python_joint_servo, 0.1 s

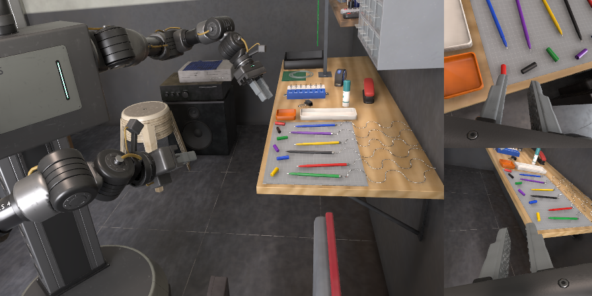R joints 58 5 -55 88 -55 5 -157, 470 186 138, -18 94 -30, 82 31 48, 21. L joints 110 129 -94 116 -66 0 -93, 271 670 103, 66 5 -75, 15 -99 6, 26. Torso joints 568. Camera 1111 -234 531, -69 57 -44, 67 74 -9
right.servo_j([1.010, 0.086, -0.965, 1.539, -0.964, 0.096, -2.748])
right.gripper.move(0.021)
left.servo_j([1.925, 2.243, -1.638, 2.024, -1.145, 0.001, -1.632])
left.gripper.move(0.026)
torso.move(0.568)

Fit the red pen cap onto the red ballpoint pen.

right.servo_j([1.111, -0.035, -1.095, 1.303, -0.922, 0.196, -2.839])
left.servo_j([1.928, 2.140, -1.796, 1.980, -1.120, -0.179, -1.522])
